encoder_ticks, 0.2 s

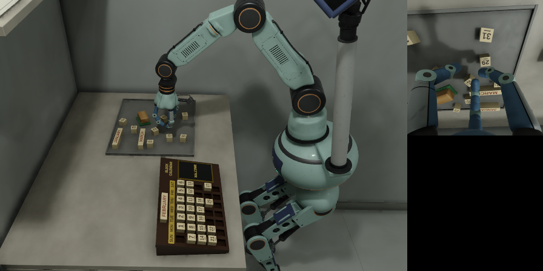R joints 9 23 100 4 44 -65, 481 -76 72, 4 1 -100, 59 81 3, 30, tips 0 -38 147, 13 8 147, -13 8 146. Torso joints 198. Base. Camera 443 1186 960, -7 -80 -60, -100 7 2
2152,2310,3189,2089,2550,1306,30,0,-38,147,13,8,147,-13,8,146,198,0,0,2048

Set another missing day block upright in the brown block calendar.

2212,2358,3113,2094,2592,1300,30,0,-38,147,13,8,147,-13,8,146,198,0,0,2048
